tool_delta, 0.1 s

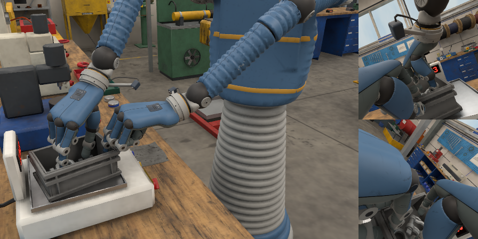R -313 496 814, -18 98 -8, -39 -14 -91, 44, tips 27 27 198, 27 122 200, 11 71 110, -18 65 100. L -203 488 842, -56 82 -10, 67 53 52, 0, tips 30 -63 197, 34 -90 200, 11 -72 101, -19 -69 90. Camera 662, 0 42 91, 100 0 0

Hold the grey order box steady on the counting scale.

R496504471500500500499t500500500i500500500m500499508r500500506 L502499500502500501500t500472488i501529487m500500500r500500500
